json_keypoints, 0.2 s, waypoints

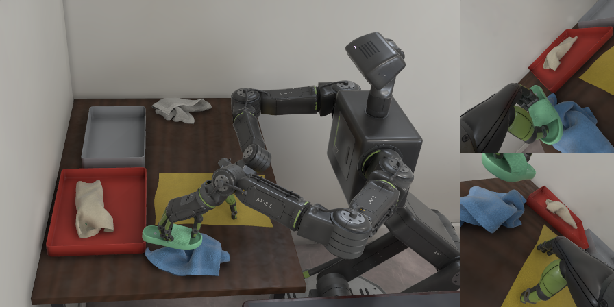R 474 77 813, 2 -1 -100, 100 1 2, 95, tips 16 -7 124, 21 102 126, 4 104 125, -13 104 121, -28 103 103. L 584 262 924, 5 -2 -100, -98 21 -5, 37, tips 15 -16 125, 21 -70 125, 4 -66 125, -13 -77 122, -27 -64 109. Base. Camera 640 1392 1935, -12 -82 -56, -99 11 6
{"right": {"points": [471.5, 77.5, 933.4, 416.5, 76.1, 812.3, 531.2, 77.6, 814.6], "thumb": [15.6, -6.8, 123.6], "index": [21.4, 101.8, 125.5], "middle": [4.5, 104.2, 125.1], "ring": [-12.9, 104.3, 121.4], "little": [-28.2, 103.3, 102.9]}, "left": {"points": [578.3, 264.0, 1044.0, 556.1, 268.1, 922.8, 611.8, 256.1, 925.6], "thumb": [14.7, -15.7, 124.5], "index": [21.4, -69.7, 125.3], "middle": [4.0, -66.0, 125.2], "ring": [-12.9, -76.8, 122.0], "little": [-27.5, -64.0, 109.2]}, "base": [0.0, 0.0, 0.000]}

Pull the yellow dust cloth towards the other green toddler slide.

{"right": {"points": [471.1, 86.6, 932.2, 416.8, 85.7, 810.8, 531.4, 87.2, 813.7], "thumb": [16.5, -6.5, 123.1], "index": [21.5, 103.7, 125.4], "middle": [3.6, 104.1, 125.6], "ring": [-12.9, 104.4, 121.4], "little": [-28.5, 102.8, 103.2]}, "left": {"points": [577.8, 263.1, 1044.4, 562.4, 265.2, 923.5, 604.6, 256.6, 925.6], "thumb": [15.9, -29.8, 122.5], "index": [21.0, -61.7, 123.6], "middle": [4.1, -64.2, 124.6], "ring": [-12.8, -75.5, 122.0], "little": [-27.4, -64.4, 109.2]}, "base": [0.9, 0.0, 0.000]}
